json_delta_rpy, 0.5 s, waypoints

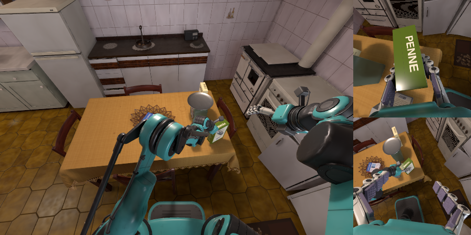R 386 -334 510, 61 -2 -79, -40 -87 -28, 116. L 584 -277 159, 34 -57 -75, -86 -51 0, 45. Camera 51 -3 930, 64 0 -77, 0 -100 0

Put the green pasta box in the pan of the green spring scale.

{"right": {"position": {"x": -0.2, "y": 0.0, "z": 0.1}, "rotation": {"roll": -0.1, "pitch": -0.1, "yaw": 0.0}}, "left": {"position": {"x": 74.7, "y": 30.8, "z": 154.0}, "rotation": {"roll": -0.7, "pitch": -0.3, "yaw": 8.7}, "grip": 0.34}}
